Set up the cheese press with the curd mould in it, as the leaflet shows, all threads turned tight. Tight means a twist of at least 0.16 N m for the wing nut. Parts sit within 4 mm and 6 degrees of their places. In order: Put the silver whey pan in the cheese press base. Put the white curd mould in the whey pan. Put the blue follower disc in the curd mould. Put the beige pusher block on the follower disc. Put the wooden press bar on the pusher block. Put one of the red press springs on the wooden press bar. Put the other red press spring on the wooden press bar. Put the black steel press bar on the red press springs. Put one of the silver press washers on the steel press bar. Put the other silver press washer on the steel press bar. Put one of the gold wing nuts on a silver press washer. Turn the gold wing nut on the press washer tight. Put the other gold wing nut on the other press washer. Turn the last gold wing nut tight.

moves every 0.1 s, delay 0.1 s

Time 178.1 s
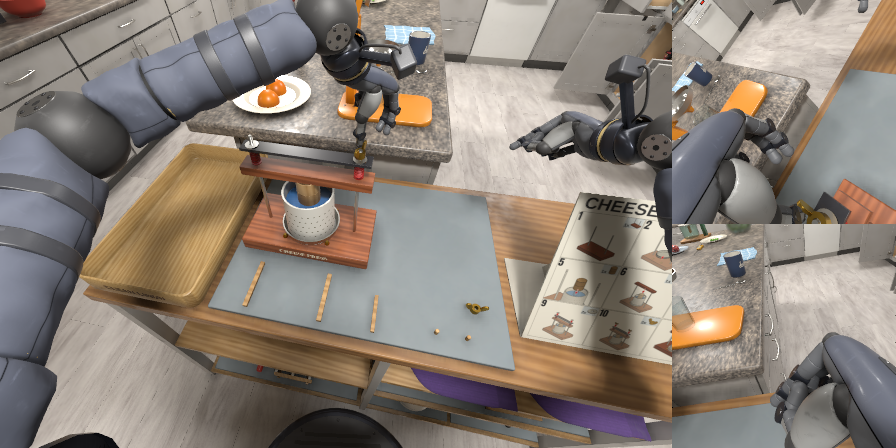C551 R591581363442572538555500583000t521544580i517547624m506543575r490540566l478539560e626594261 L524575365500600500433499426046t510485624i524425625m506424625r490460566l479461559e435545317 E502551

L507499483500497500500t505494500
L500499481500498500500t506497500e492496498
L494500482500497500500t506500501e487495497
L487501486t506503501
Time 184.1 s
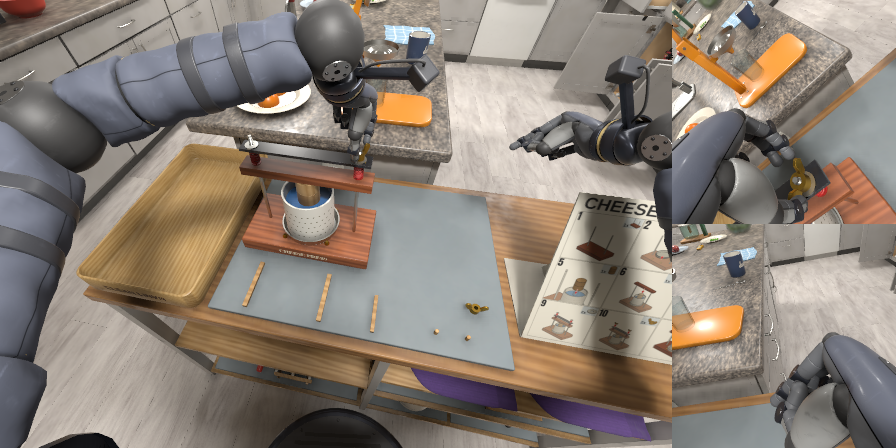C551 R591581363442572538555500583000t521544580i517547624m506543575r490540566l478539560e626594261 L516576357500600500469500405036t516479624i523429625m506428625r490460565l478461558e430542316 E502551

L499500498t500485497i500507499m500507499r500500497l501499497
L499500499t500488497i500506499m500506499r500500497l500500498
L498500499t499490498i500505500m500505500r500500497l500500498
L499500500500505500500t499490498i500504500m500504500r500500497l500500498
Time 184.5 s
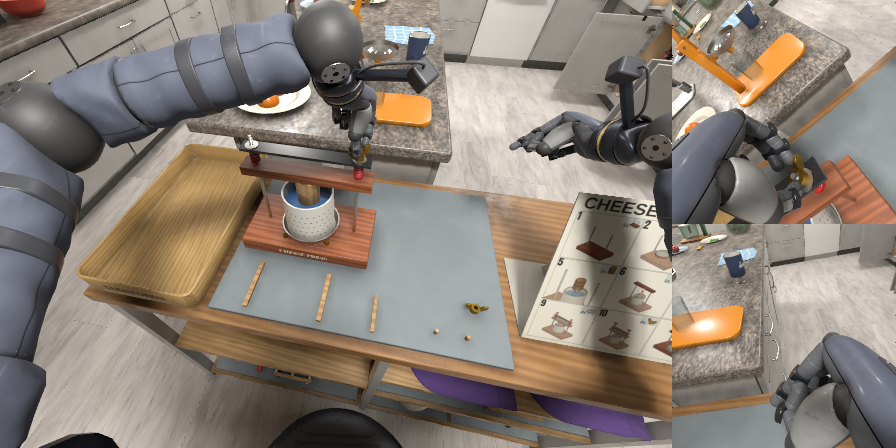C551 R591581363442572538555500583000t521544580i517547624m506543575r490540566l478539560e626594261 L515576356500600500469500405017t518467622i523436624m506435623r490460561l479460555e429542316 E502551

L500500501500512500500t499491498i500504500m500504500l500499498
L500500502500516500500t499491498i500505499m500504500r500499497l500499498
L499501502500517500500t499492498i500505499m500504500l500499498e492503498
L499501501500517500500t497497499m500502500
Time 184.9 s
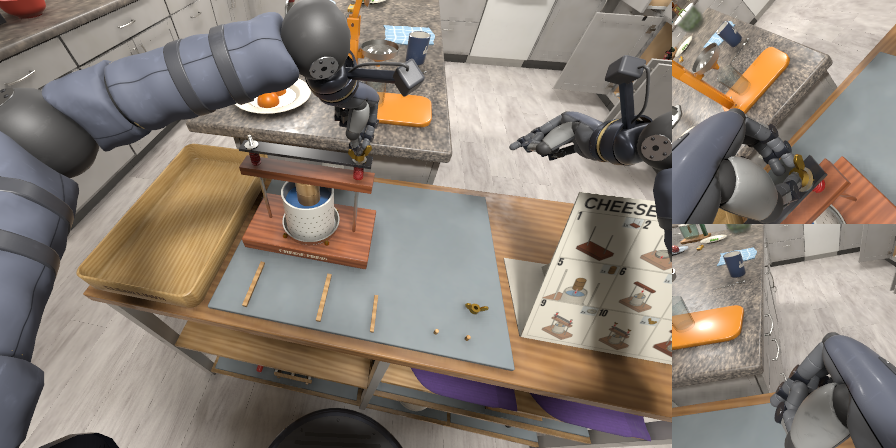C551 R591581363442572538555500583000t521544580i517547624m506543575r490540566l478539560e626594261 L515576356500600500452500412007t519461621i523438624m506440623r490459558l479459552e427544315 E502551

L500501501500517500500t496499500i500503499r499499499l500499499
L500501501500517499500t495502501i500503500m500498501r499499499
L500501501500517499500t494503501i500502500r499498499
L500502500500517500500t493504501i500501500m500497501r500499501l500501501
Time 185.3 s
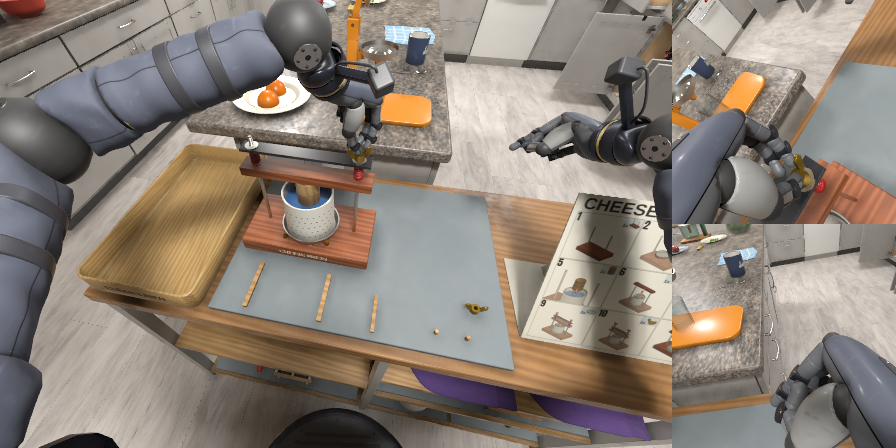C551 R591581363442572538555500583000t521544580i517547624m506543575r490540566l478539560e626594261 L515576356500600500432500427007t521462622i523438625m506441623r490458557l478458551e424546315 E502551

L500502500500518500500t494505501m500498501r500500502l501501502
L500502500500518500500i501501500m500498501r500501503l501501503
L500502500500517500500t493505502i501501500r500501504l501501503
L500502499499517500500t492506502i501499500m500498501l500501503
